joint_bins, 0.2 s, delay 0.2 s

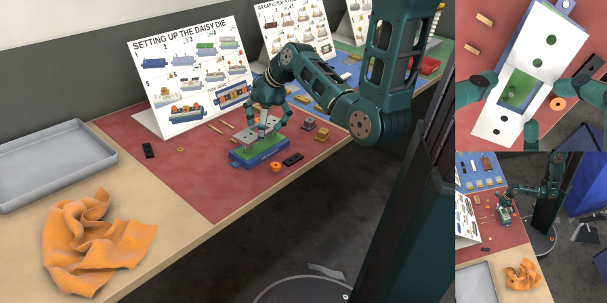R joints 50 -13 116 14 -64 159, 281 -202 90, 1 1 -100, -86 52 0, 65, tips 0 -48 152, 30 18 146, -33 19 151. Torso joints 828. Base. Camera 198 678 656, 17 -79 -59, -97 -23 3

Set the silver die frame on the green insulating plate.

128 128 128 128 128 128 86 128 128 128 128 128 128 128 128 128 128 128 128 128
